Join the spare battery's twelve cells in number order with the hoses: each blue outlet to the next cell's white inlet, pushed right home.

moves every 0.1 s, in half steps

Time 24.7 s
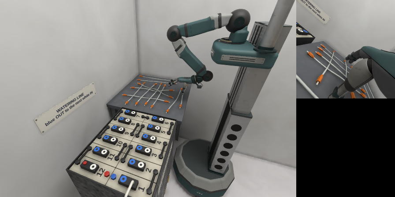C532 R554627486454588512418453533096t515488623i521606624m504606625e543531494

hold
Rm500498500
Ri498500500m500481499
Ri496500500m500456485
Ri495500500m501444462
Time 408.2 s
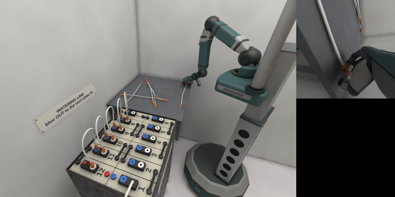C532 R595653558520581555406500533001t518535606i519558608m506544566e612520524

Rt501510495m500500497
R499498502
R499492502502504505500
R498484504502510513500i502489493m500501499
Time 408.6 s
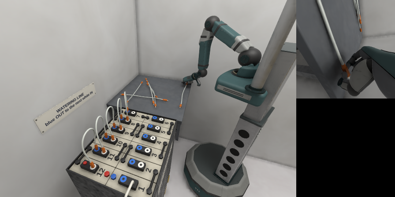C532 R595652558519581555406499534001t518534606i519558608m506544563e612519524

R497474505502514522500
R496466507501518528500
R496464507501520532500
R494462506501520532500
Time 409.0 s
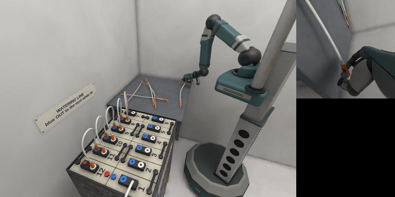C532 R594647559513583554411485544002t518534606i518558607m506545562e613517523

R493462508502518535500
R491464509502518535500
R489466508501516537500
R486466508501514537500
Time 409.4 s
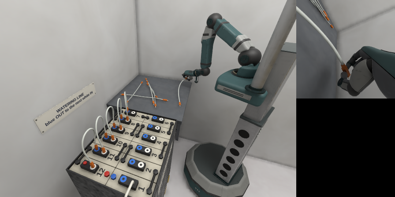C532 R591639561497584554426462556002t518534606i518558607m506545562e614516523

R485466508501514537500
R485466508499512536500
R485468508501510537500
R483468507500510538500
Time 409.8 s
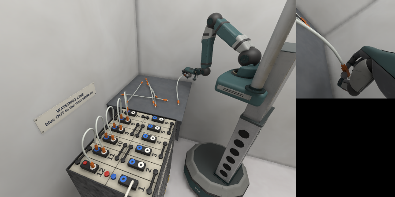C532 R588632562480581555444445562002t518534606i518558607m506545562e614515523

R483468507500508538500
R483468507500508538500
R486470504500506538500
R487472502500504538500
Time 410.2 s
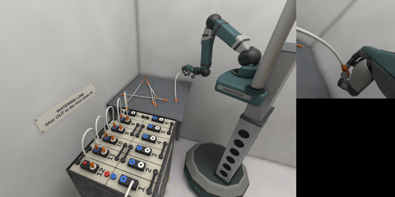C532 R584625563462574556464433565002t518534606i518558607m506545562e613517523

R487470502500504538500
R488470501500502538500
R488470498499502540500
R488470496499500540500
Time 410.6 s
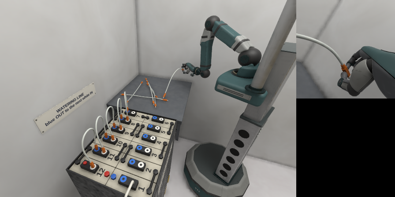C532 R580618563444561556485426566002t518534606i518558607m506545562e612520524

R487464495500498538500
R486460492500496538500
R479446489501492539500
R473430483502490538500
